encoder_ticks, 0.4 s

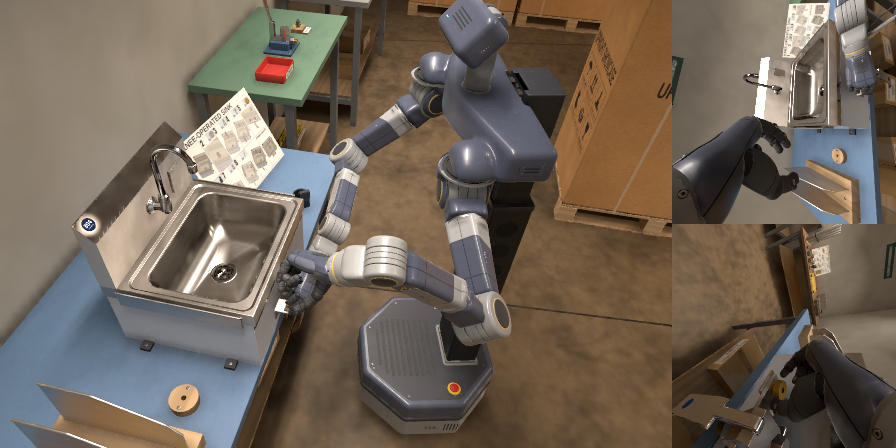R joints -16 53 -75 65 20 -44 -8, 479 239 835, 57 -3 -82, 5 100 -1, 21, tips 12 19 125, 15 68 126, 7 43 74, -10 40 66, -21 39 60. L joints 85 77 -42 85 99 -89 -74, 458 476 1173, 54 20 -82, -47 88 -10, 37, tips 15 -21 124, 24 -73 125, 6 -73 125, -10 -41 66, -22 -39 60. Torso joints 591. Base. Camera 408 1069 1927, -4 -72 -69, -100 3 2
1870,2645,1193,2787,2277,1545,1954,21,12,19,125,15,68,126,7,43,74,-10,40,66,-21,39,60,3015,2919,1565,3015,3176,1033,1201,37,15,-21,124,24,-73,125,6,-73,125,-10,-41,66,-22,-39,60,591,0,0,2048

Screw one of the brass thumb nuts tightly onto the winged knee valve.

1908,2635,1182,2816,2281,1546,1939,14,16,27,124,15,67,125,7,43,74,-10,40,65,-21,39,60,3013,2919,1564,3013,3174,1034,1201,37,15,-20,124,25,-73,125,6,-73,125,-10,-41,66,-21,-39,60,591,0,0,2049
